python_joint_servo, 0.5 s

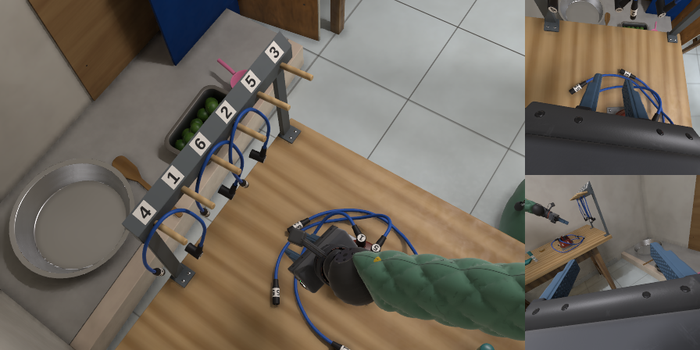R joints 6 32 -16 132 -98 45 -30, 594 -72 187, 39 92 -7, 91 -39 -10, 110. L joints 13 120 -56 108 3 14 -82, 530 807 163, 66 -12 -75, -14 -99 3, 33. Torso joints 671. Camera 281 1062 1198, 34 -29 -89, -78 -62 -10
right.servo_j([0.101, 0.561, -0.277, 2.308, -1.716, 0.786, -0.515])
right.gripper.move(0.110)
left.servo_j([0.220, 2.095, -0.984, 1.881, 0.057, 0.253, -1.431])
left.gripper.move(0.033)
torso.move(0.671)

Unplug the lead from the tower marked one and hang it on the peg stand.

right.servo_j([0.102, 0.561, -0.278, 2.308, -1.717, 0.787, -0.514])
left.servo_j([0.056, 2.275, -0.957, 2.047, -0.092, 0.336, -1.460])
left.gripper.move(0.030)
